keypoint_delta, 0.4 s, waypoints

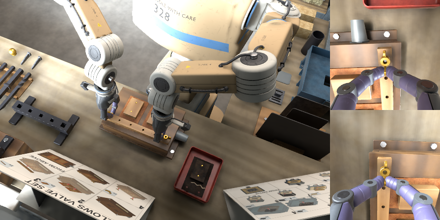R -153 866 467, 0 100 0, 41 0 91, 0, tips 0 -8 146, 0 6 146. L 21 867 391, 0 100 0, -40 0 -92, 0, tips 0 8 145, 0 -6 146. Base. Camera 984, 3 87 49, 100 -4 0

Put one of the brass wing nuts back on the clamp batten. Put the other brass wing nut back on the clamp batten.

R500507500t500515492i500477487 L500506499t500487493i500522488 B500500500
